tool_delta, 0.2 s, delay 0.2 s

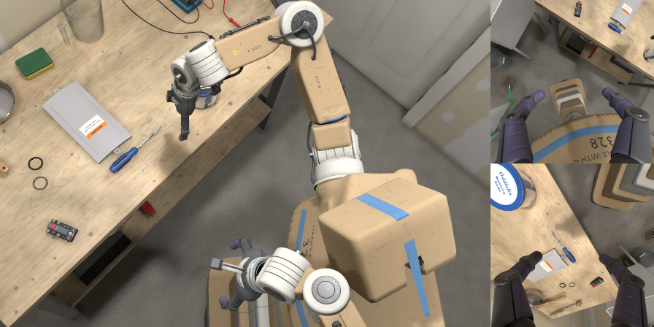R -23 1157 566, -11 99 -3, 23 0 -97, 91, tips 0 -56 146, 0 52 147. L 97 996 154, -28 95 15, 17 -11 98, 92, tips 0 57 146, 0 -52 147. Camera 2311, 12 93 36, 99 -13 0

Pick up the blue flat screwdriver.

R463488476499485477471t500512500i500481500 L520492503482538528473t500488500i500517500
